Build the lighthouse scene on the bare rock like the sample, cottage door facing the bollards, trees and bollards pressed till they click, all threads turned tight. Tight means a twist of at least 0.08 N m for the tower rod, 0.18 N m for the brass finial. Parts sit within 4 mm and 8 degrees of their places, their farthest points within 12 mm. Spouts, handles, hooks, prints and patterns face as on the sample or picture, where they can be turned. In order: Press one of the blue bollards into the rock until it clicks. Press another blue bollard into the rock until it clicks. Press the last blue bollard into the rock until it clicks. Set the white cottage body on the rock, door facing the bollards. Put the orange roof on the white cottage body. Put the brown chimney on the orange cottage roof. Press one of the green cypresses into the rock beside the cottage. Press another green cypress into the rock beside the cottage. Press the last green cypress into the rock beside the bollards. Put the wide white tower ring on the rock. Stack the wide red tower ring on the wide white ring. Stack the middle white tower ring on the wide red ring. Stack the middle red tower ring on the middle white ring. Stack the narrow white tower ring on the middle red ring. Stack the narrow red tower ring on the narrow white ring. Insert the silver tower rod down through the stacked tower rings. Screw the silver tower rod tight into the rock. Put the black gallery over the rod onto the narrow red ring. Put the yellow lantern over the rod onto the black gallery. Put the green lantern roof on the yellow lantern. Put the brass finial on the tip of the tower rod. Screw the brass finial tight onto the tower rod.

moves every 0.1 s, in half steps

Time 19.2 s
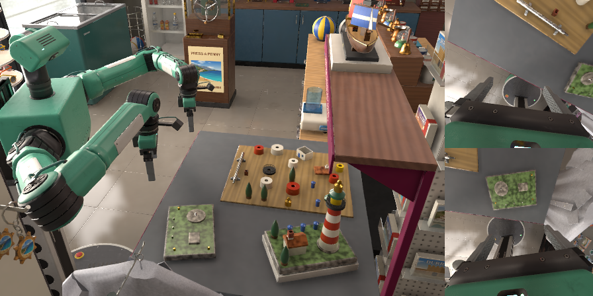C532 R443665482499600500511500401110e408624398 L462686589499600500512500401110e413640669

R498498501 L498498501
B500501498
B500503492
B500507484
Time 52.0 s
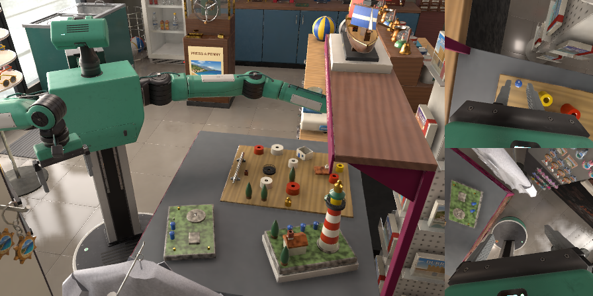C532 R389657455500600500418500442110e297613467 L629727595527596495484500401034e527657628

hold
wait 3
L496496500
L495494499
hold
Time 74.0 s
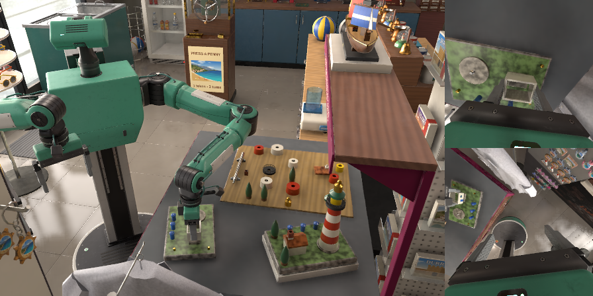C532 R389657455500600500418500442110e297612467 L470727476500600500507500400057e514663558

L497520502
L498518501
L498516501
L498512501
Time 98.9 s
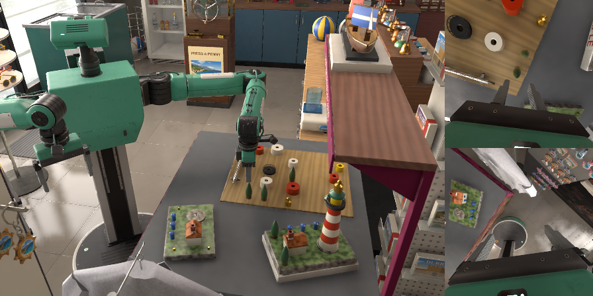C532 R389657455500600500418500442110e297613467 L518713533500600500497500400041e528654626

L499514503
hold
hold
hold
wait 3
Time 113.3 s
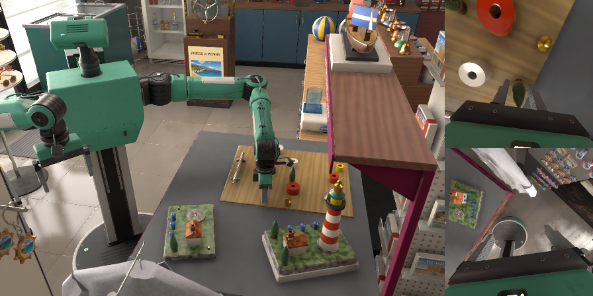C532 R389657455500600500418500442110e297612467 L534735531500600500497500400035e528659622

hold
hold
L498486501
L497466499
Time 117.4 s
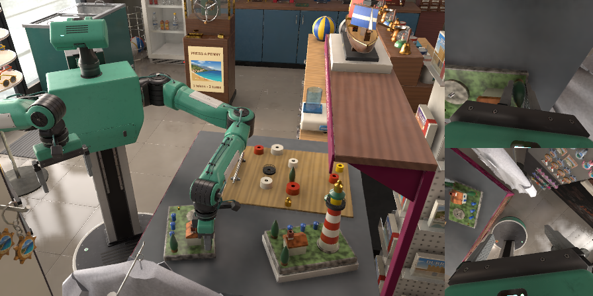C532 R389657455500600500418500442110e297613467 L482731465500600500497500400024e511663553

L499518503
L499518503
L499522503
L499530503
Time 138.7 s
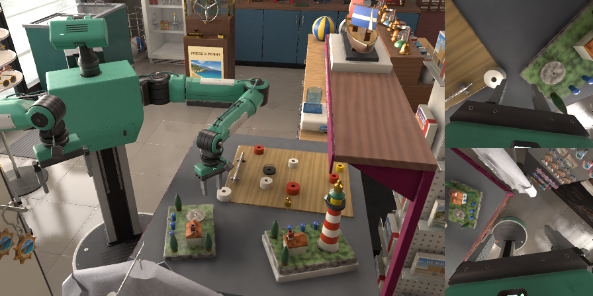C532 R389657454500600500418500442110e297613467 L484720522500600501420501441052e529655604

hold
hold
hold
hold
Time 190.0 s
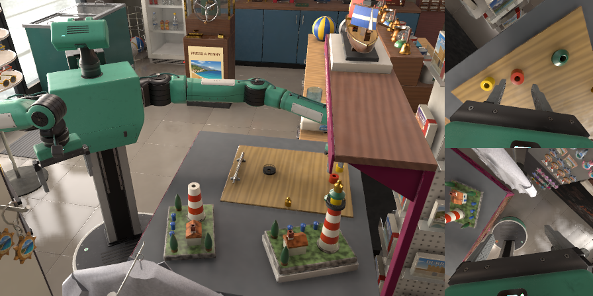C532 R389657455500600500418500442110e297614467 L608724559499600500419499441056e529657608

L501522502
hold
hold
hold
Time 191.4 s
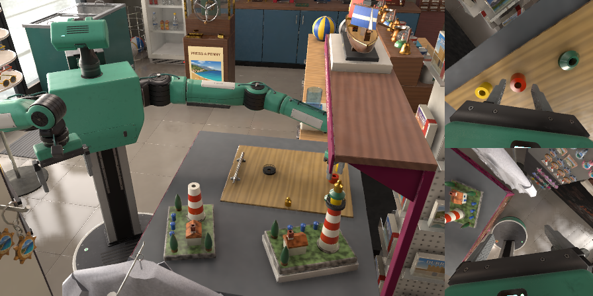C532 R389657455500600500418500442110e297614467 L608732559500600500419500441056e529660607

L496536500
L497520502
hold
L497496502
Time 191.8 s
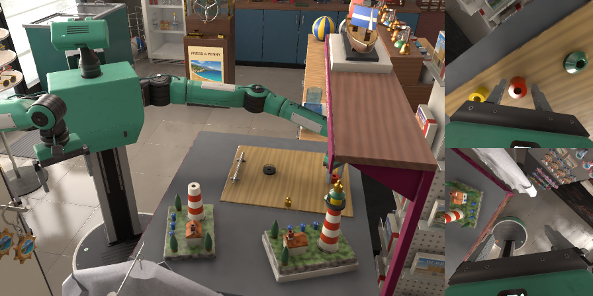C532 R389657455500600500418500442110e297614467 L608736559500600500419500441056e529663606

L497496502499500498476
hold
L497496502500500500500
hold
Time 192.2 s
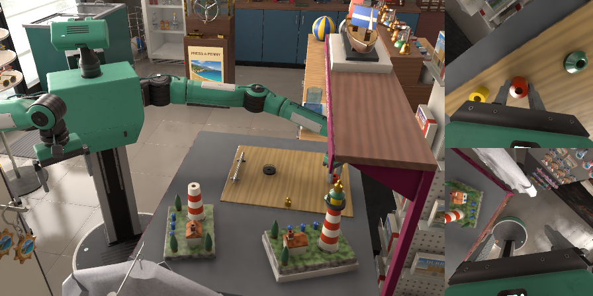C532 R389657455500600500418500442110e297614467 L608736559500600500419500441038e529662606

L497494499
L496476500500500500491
L490456499
L467444491
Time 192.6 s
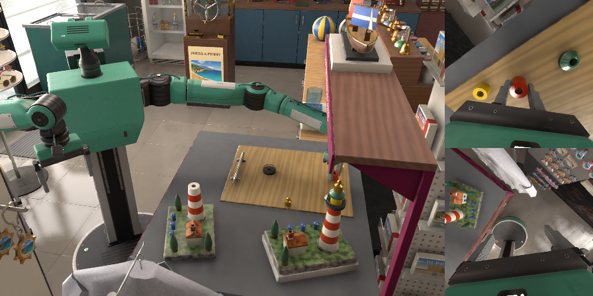C532 R389657455500600500418500442110e297614467 L607731558500600500419500441037e529661608

L437442479e503468554
L417450472
L404462465
L402470462
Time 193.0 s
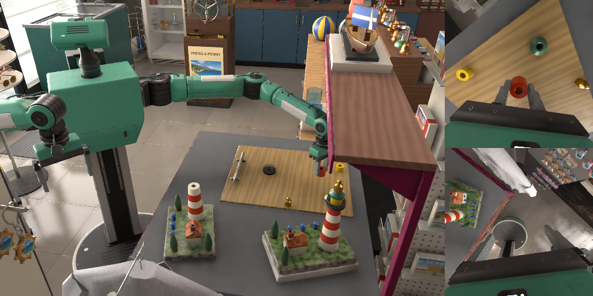C532 R389657455500600500418500442110e297614467 L589721551501600500419501441037e528655622

L401470460
L399470461
L399468461
L399468461
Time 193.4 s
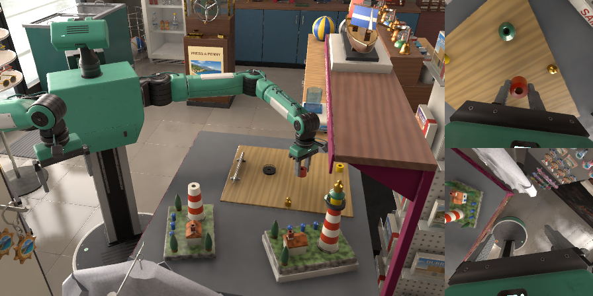C532 R389657455500600500418500442110e297614467 L568715543501600500419500441037e527654628

L400470463e502492496
L400470463e502492492
L401470460e504494484
L401470460e505496476
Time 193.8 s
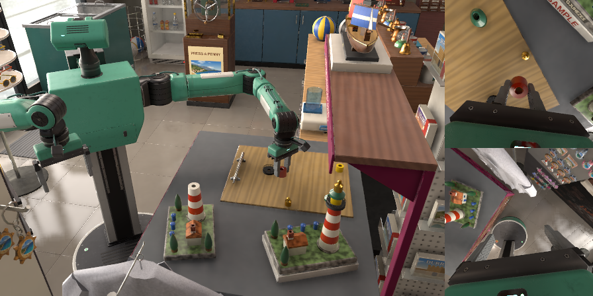C532 R389657455500600500418500442110e297613467 L547709534500600500419500441037e527653627

L402470462e503496473
L400468463e503494466
L400468463e505492460
L402470462
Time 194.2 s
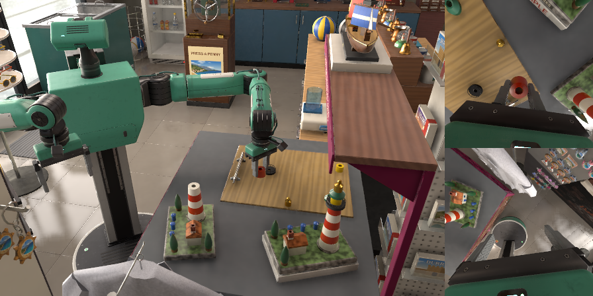C532 R389657455500600500418500442110e297613467 L527703526500600500419500441037e528651621

L402470462
L402470462
L402470462
L402470462500500500500e498486429
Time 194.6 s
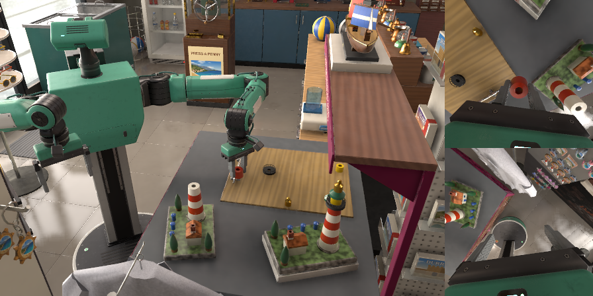C532 R389657455500600500418500442110e298613467 L506697518500600500419500441037e529650610

L403470464e497480430
L403468464
L403470464
L403472464
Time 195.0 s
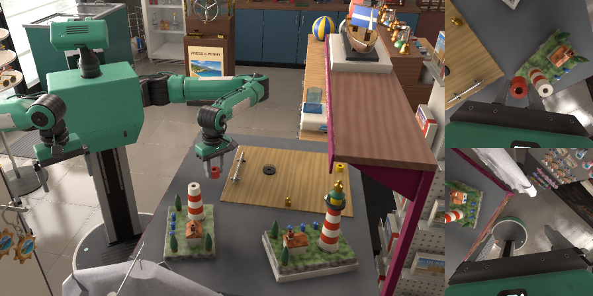C532 R389657455500600500418500442110e297614467 L485691509500600500419500441037e528646595

L408472465
L424482472
L442498480e484490449
L466518489
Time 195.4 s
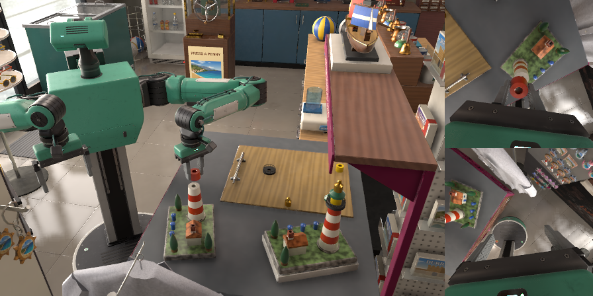C532 R389657455500600500418500442110e297614467 L470689503500600500419500441037e524644580

L486528496
L496522500
hold
hold
hold
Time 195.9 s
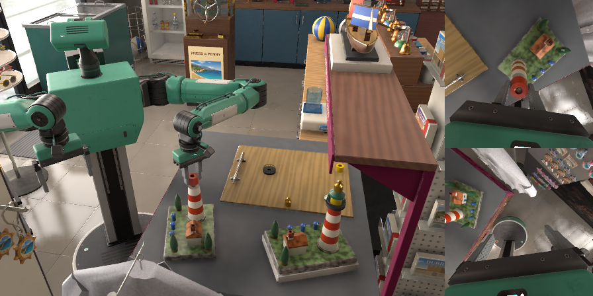C532 R389657455500600500418500442110e297614467 L469693503500600500419500441037e524645579

hold
hold
L501500502
L502500503
hold
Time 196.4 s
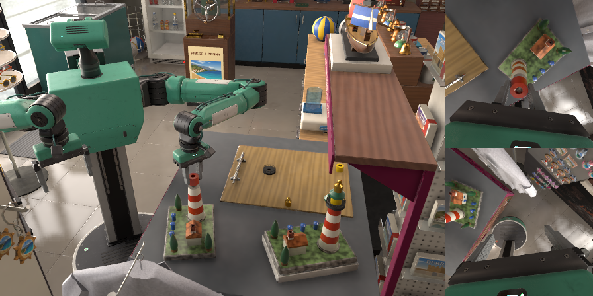C532 R389657455500600500418500442110e297614467 L470693503500600500419500441037e524645579

hold
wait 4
L497506499
L497514499
L497516499
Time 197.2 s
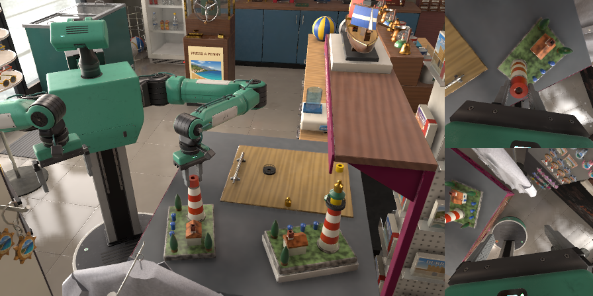C532 R389657455500600500418500442110e297614467 L470696503500600500419500441037e524646579

L498512501
L498506501
hold
L498500501
hold
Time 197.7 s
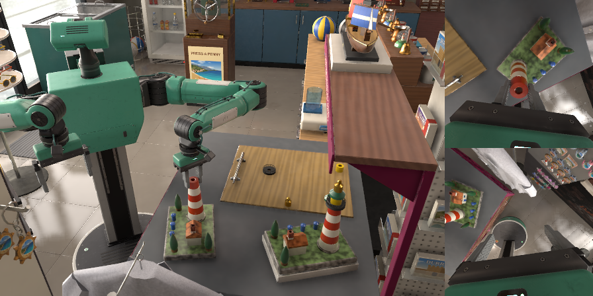C532 R389657455500600500418500442110e297614467 L470697503500600500419500441037e524647579

L498500501500500500514
hold
hold
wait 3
R498494501 L499494503
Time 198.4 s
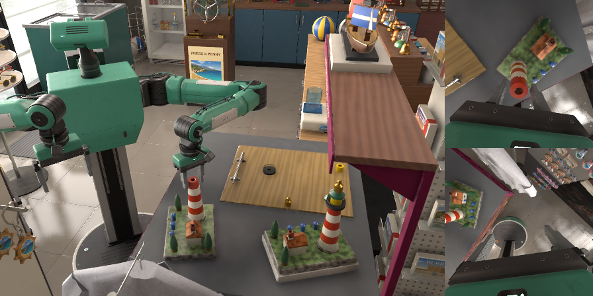C532 R389657455500600500418500442110e297614467 L470697503500600500419500441051e524647579

R498482501e503484498 L499482503e499482498
R499464503e503466498 L498464501e499464498
R498450504e503456498 L498450501e498454497
R498446504e504456500 L499446503e498454497
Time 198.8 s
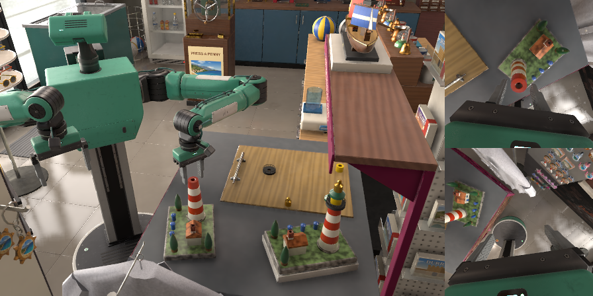C532 R389650455500600500418500442110e297607467 L470690503500600500419500441051e524640579

R498450501e504458500 L498448501e498458497
R498456501e504462500 L498456501e498462497
R498464501e503466498 L498464501e498466497
R498470501e502468496 L498470501e499468498
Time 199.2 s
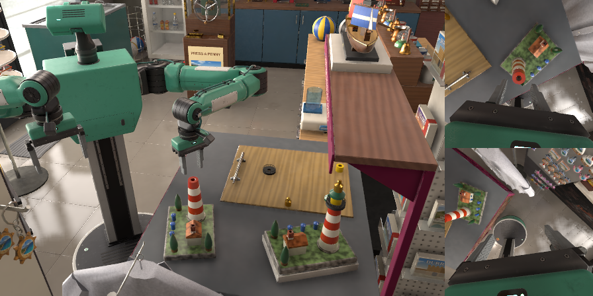C532 R389640455500600500418500442110e298598467 L470681503500600500419500441051e524632579

Re502478496 L499482503e499476498
hold
hold
R499496503 L498498501
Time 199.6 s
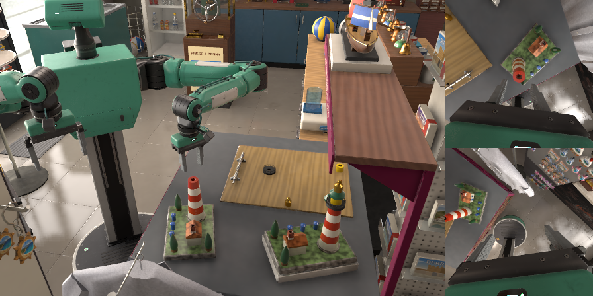C532 R389639455500600500418500442110e297595467 L470679503500600500419500441051e524628579

hold
L497496502
L499482505
L502466508500502500500
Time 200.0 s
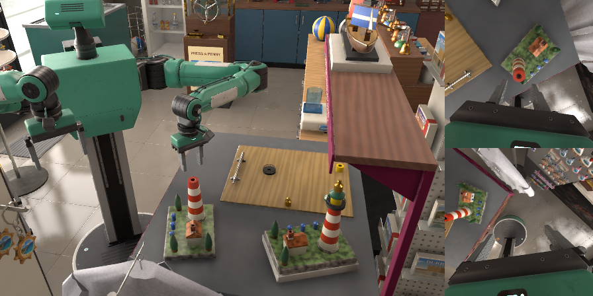C532 R389639455500600500418500442110e297595467 L470678503500600500419500441051e524628579

L513472527500510500500
L524494553500516500479
L536516574500520500500
L542530584500524500500
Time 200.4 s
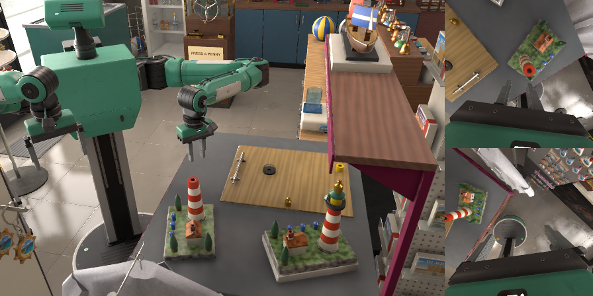C532 R389639455500600500418500442110e297595467 L475676513500600500414500450030e527629590

L544536588500526500500
L543538586500526500500
L542538584502526499500
L542536584502526499500
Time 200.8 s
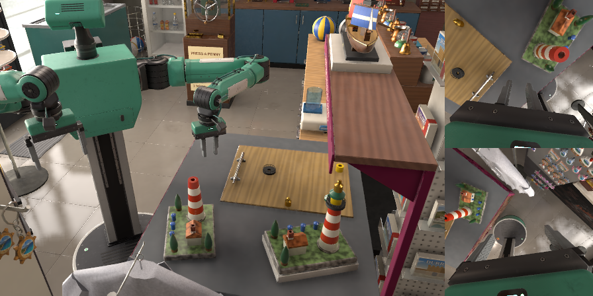C532 R389638455500600500418500442110e297595467 L485684531500600499405499468030e529633614

L542536584500526500500
L542538584500526500500
L543538586502526499500
L543536586502526499500
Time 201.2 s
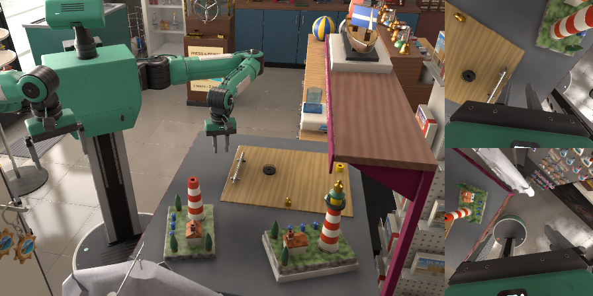C532 R389638455500600500418500442110e298595467 L494693549500600500401499487030e525635638

L540536585500526500500
L542536584500526500500
L542536584500526500500
L541536583501526497500e453494583
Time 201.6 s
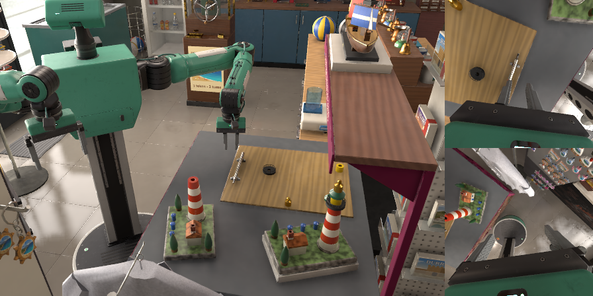C532 R389638455500600500418500442110e298595467 L504701568499600500400499506030e515633660

L535538572501522497500e459498565
L527540558500518500500
L518540538500512500500
L508540518
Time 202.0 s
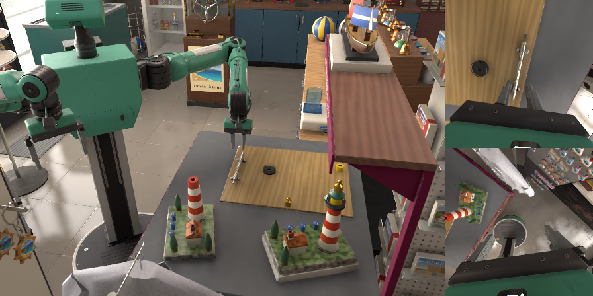C532 R389638455500600500418500442110e298595467 L511710581499600500402500520030e507632672

L500526504
hold
hold
hold
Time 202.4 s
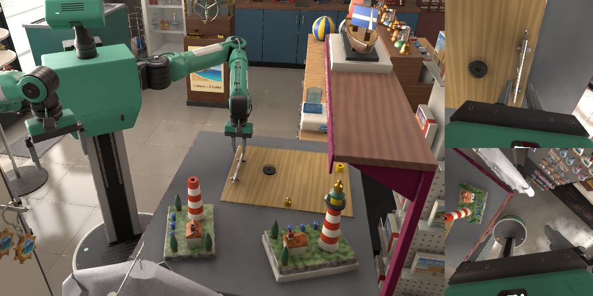C532 R389639455500600500418500442110e298595467 L511714581500600500402500520030e508632671

hold
hold
L496498498
hold
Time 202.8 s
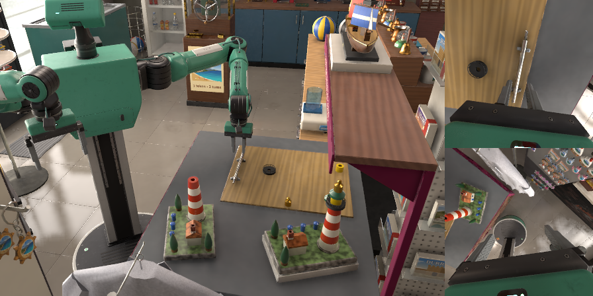C532 R389638455500600500418500442110e298595467 L511714581500600500402500520030e508632671

hold
hold
L498514501
L498534501
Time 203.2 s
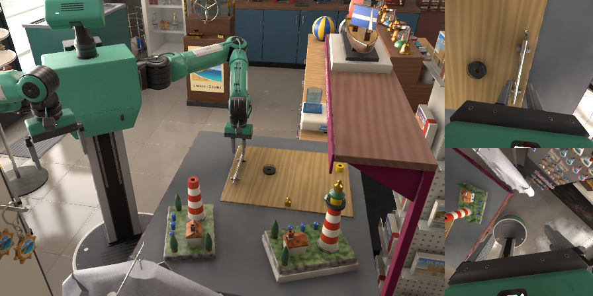C532 R389638455500600500418500442110e298595467 L511716581500600500402500520030e508632670

L499556503
L498566501
L498564501
L498554501
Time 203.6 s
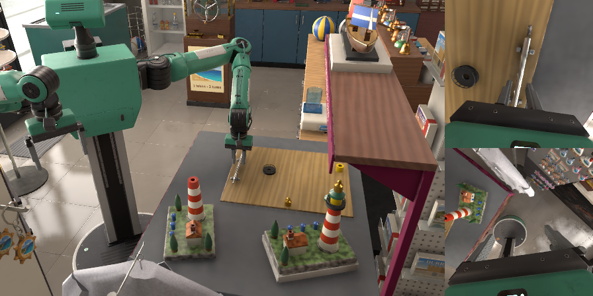C532 R389639455500600500418500442110e298595467 L511730581500600500402500520030e512632665

L498542501
L498532501
L497516502
hold
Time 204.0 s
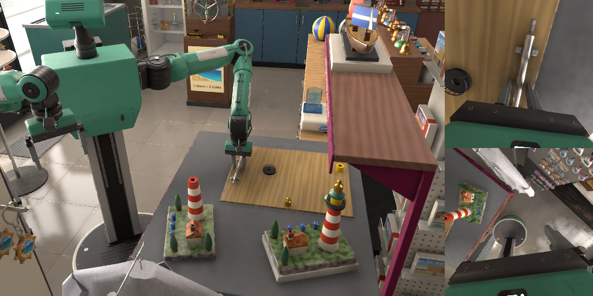C532 R389639455500600500418500442110e298595467 L511736581500600500402500520030e515633661

L497498499
L498498501500500500469
L498498501
hold
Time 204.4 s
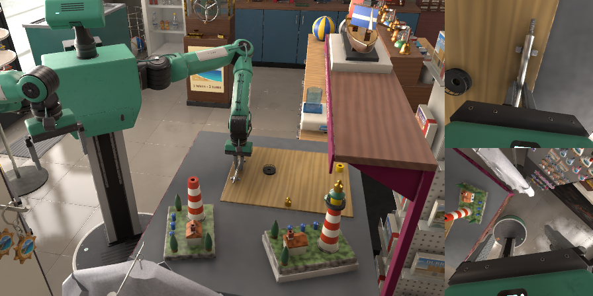C532 R389638455500600500418500442110e298595467 L511736581500600500402500520012e515633661

hold
L497494499
L497474499
L498452501e487502521
L497430499498502501500e479502535
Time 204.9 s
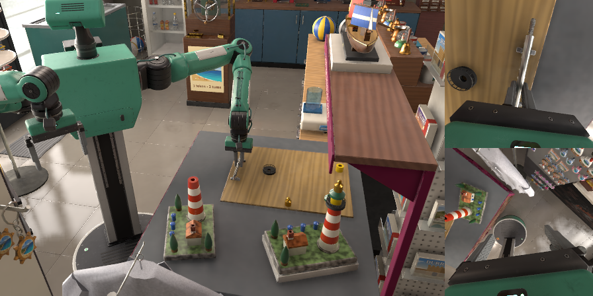C532 R389639455500600500418500442110e298595467 L511730581500600500402500520012e513632664

L494416494496504505500
L492410486494506510500
L489412476492510514500
L487416466488514519500
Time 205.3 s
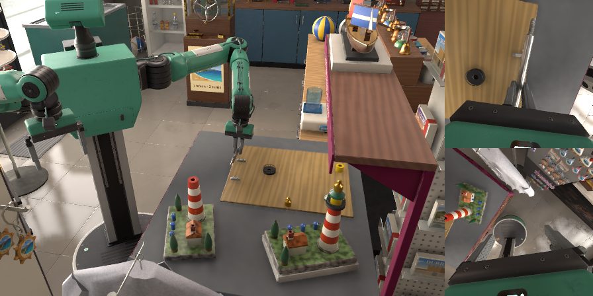C532 R389638455500600500418500442110e298595467 L510711577491599495404493526012e509632670

L486422460483514523500
L485432458483516526500
L484440456480516525500
L484446456477516525500e513512483
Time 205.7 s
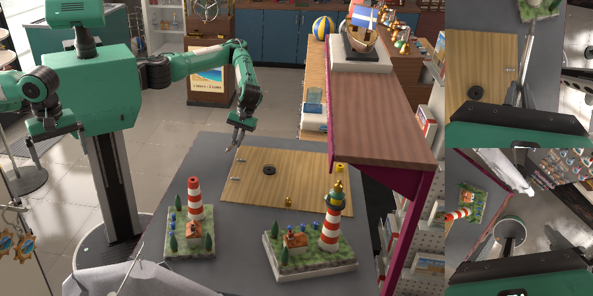C532 R389639455500600500418500442110e298595467 L507697567472594483410480539012e510633669

L485452453477516525500e513512479
L485458453477516525500e517510477
L485462458476514523500e515504478
L489476474485508513500e511496487
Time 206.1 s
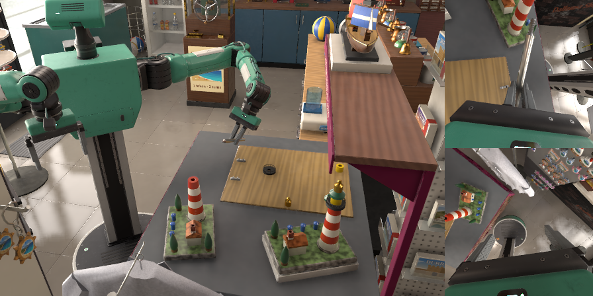C532 R389639455500600500418500442110e298595467 L504689558454584473419473553012e512635665

Re502500499 Le507484492
Le501482495
Le501482495
Re504500500 Le503478494
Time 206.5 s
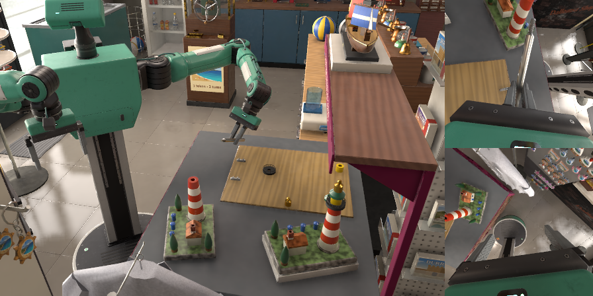C532 R389638455500600500418500442110e298595467 L504689557453584472420473553012e513632664

Le503480494
Le502480492
Le502478492
Le502480492
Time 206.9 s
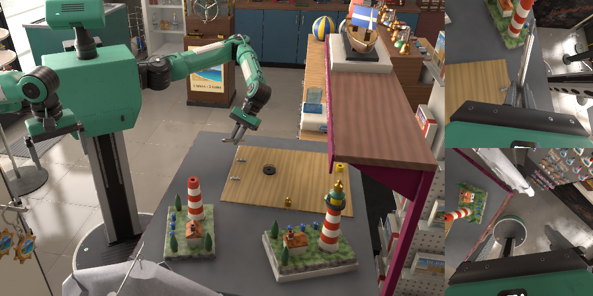C532 R389639455500600500418500442110e298595467 L504689557453584472420473553012e513627664

L497494502e501480495
Le502478492
L498496501500502500500e504480491
Le504482491
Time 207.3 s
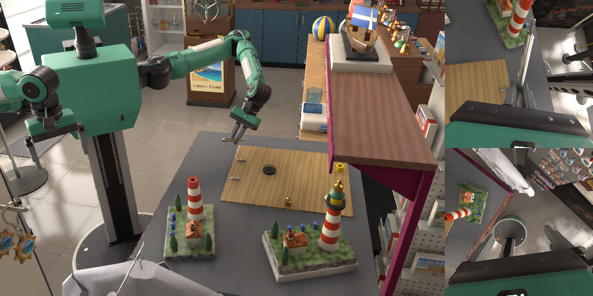C532 R389638455500600500418500442110e298595467 L504688557453584472420472553012e513622663

Le503478489
Le501474490
Le501476490
Le501476490
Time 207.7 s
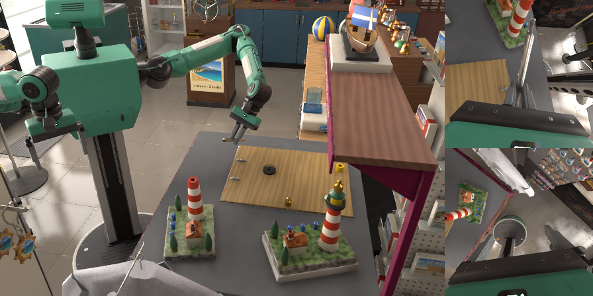C532 R389638455500600500418500442110e298595467 L504688557453584472420472553012e513616661

Le501470486
R497500502500500500460 L497496499e502476487
R507498512500496500460 L491486484491504508500
R523500528500492500460 L487472466479510516500
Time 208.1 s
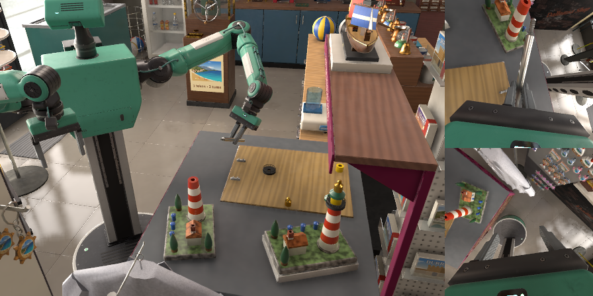C532 R391639456500600500419500441078e298595467 L503687555449580470422472556012e513612659

R544500548500488500471 L487466457474514522500
R561500566500482500500 L486464455472514523500
R570500573500480500500 L486464455472512523500
R569500576500480500500e575488503 L486462455472512523500
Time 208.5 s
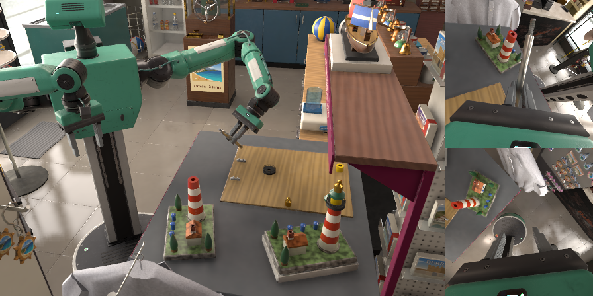C532 R405639470499600500428499431060e310593466 L501680545433563461433472569012e517621656

R569500576499480498500e577486506 L483462454471510521500
R570500577501478497500e581488509 L480462454470510520500
R570500577502478499500e583490512 L480462454470508520500
R569500576500480500500 L479462452470508520500
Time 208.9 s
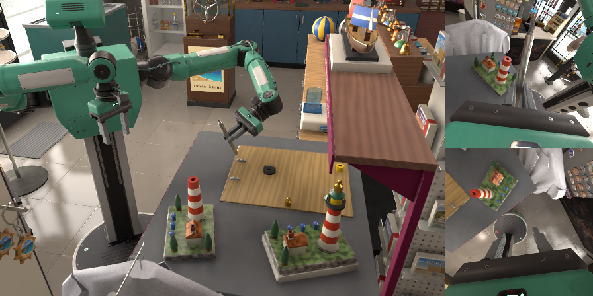C532 R420639486500600500440500420060e327590468 L498672534422542454442479579012e520630651

R569500576500480500500 L474462448470506520500
R569500576502478499500 L469462446470504520500
R571500575501478497500 L460462442470504520500e512562454
R571500572499480498500 L453462439470504520500e510580450
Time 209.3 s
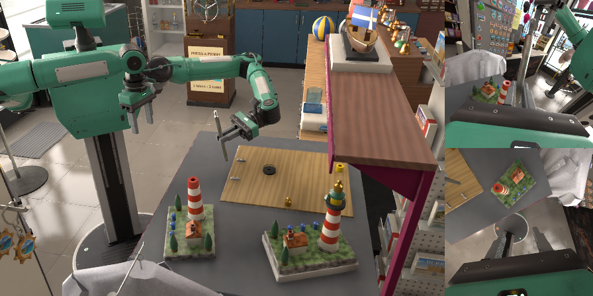C532 R437640502500600500453500412060e346589473 L491664522415520450448490585012e523640643

R573500559500482500500 L441464434472502519500e503604445
R577500541500486500500 L431466432472502516500e494624434
R577500518501490497500 L421476435479500512500e484628428
R572500497501494497500 L419484440488500507500e476616431
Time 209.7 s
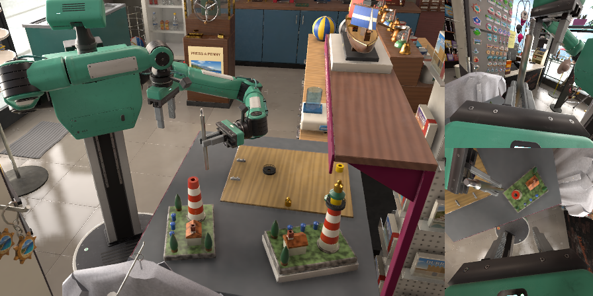C532 R454640509500600500462500408060e363590481 L476659507414501450449499586012e522665629

R568498482 L430490455495500503500e475588441
R567498475 L446494471e478562455
R557498479 L471496486e488534475
R542498485 L489498497
